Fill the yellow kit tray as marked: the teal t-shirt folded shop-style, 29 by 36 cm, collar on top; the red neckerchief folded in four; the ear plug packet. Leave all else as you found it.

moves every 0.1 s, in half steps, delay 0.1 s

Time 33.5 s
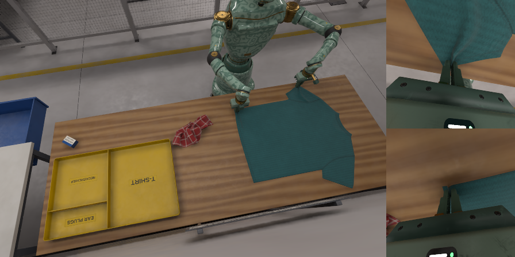C565 R565782416500600500598500517005e527722478 L681781466500600500402500482005e722719524

hold
hold
R500502500500500500490
hold
hold
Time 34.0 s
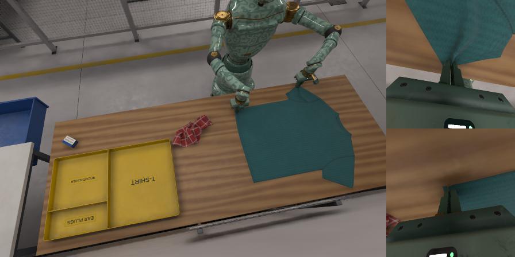C565 R565782416500600500598500517004e527722478 L681781466500600500402500482005e722719524

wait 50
R503494510 L499496509
R504488518 L498488516
R504486525 L497486525
R504486532 L495488531
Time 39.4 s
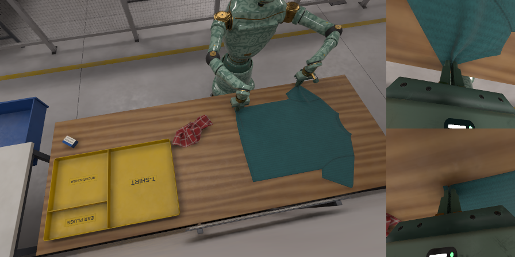C565 R566780420500600499598500518004e523721478 L680780469500600500402500482005e724717526

R500492534 L494492532
R498496533 L494496532
R497498535 L495498534
R497498538 L494498535
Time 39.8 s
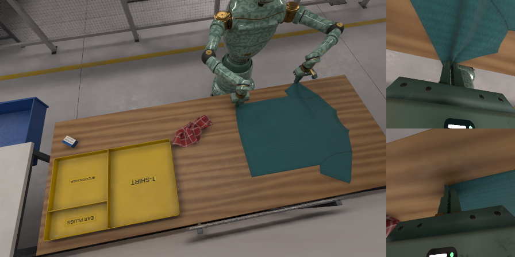C565 R566779427500600499598500517004e517721480 L679779475500600500402500482005e726716530

R497498538 L493498537
R496498536 L493498537502502501500
R496498536 L495498538
R495498538 L495498538
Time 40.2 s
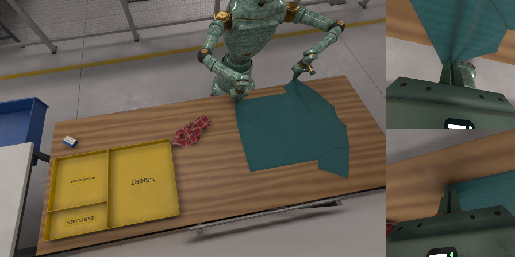C565 R565779435500600499598500517004e511720482 L677778483500600500401500483005e729716534

R495500541 L493500540
R494500542503500500500 L492500541
R492500541 L494500542
R494498542 L494498542
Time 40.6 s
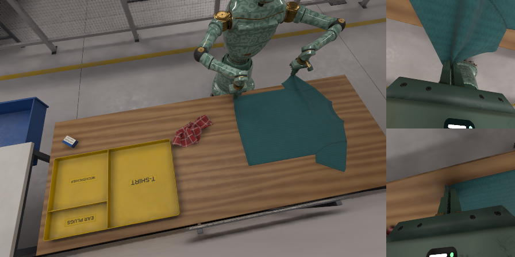C565 R564779444500600500598500517004e505719485 L676778492500600500402500483005e731716538

R493498544 L494498542
R493500544 L493500544
R493500547 L491500546
R491500546 L491500546
